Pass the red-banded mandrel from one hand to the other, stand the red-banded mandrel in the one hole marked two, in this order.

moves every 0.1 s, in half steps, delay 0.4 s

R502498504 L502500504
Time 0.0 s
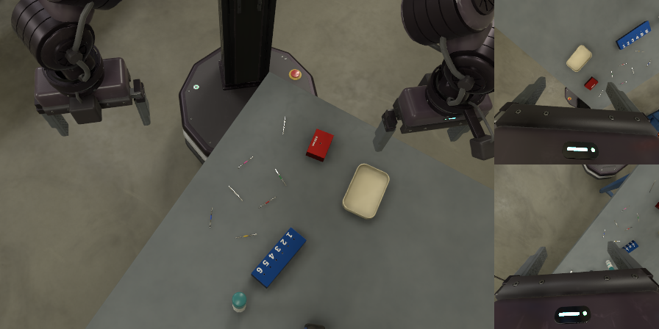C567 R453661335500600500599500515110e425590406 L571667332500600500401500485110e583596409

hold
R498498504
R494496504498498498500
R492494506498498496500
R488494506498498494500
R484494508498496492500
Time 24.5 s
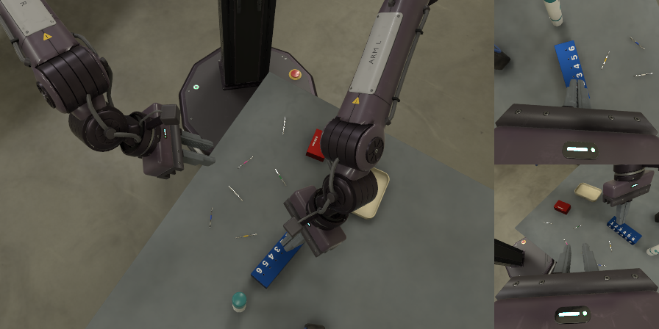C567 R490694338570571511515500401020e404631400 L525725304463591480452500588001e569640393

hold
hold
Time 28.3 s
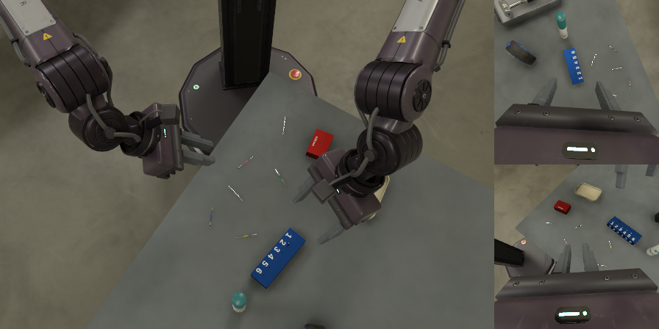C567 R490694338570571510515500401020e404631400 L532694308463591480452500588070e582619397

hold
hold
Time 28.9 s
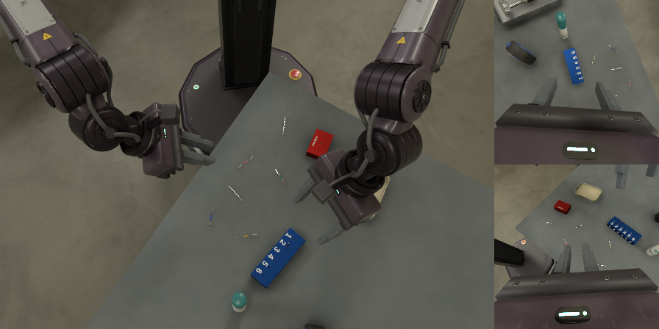C567 R490694338570571510515500401020e404631400 L532694308463591480452500588070e582619397

hold
hold
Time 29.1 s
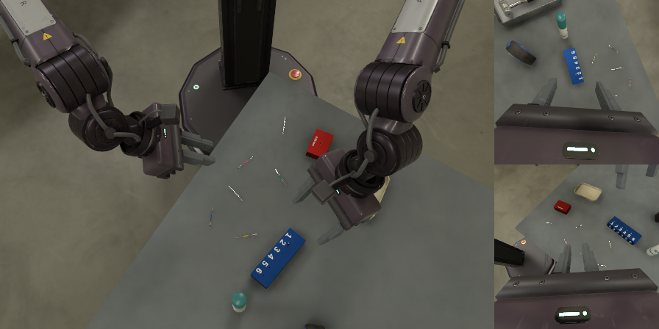C567 R490694338570571510515500401020e404631400 L532694308463591480452500588070e582619397

done
